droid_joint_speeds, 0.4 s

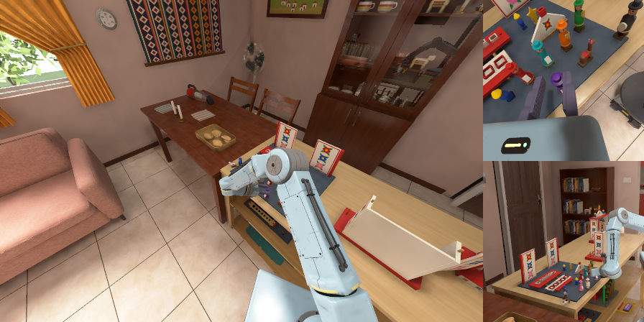R joints -33 63 28 92 -116 120 -60, 497 276 70, 44 -80 -41, -88 -48 0, 29. Torso joints 526. Base. Head 22 43. Camera 17 215 719, 68 27 -69, 37 -93 0

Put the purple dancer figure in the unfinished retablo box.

[0.03, 0.02, 0.03, -0.01, -0.05, 0.03, -0.02, 0.60, -0.004, 0.000, 0.000, 0.000, 0.00, 0.00]
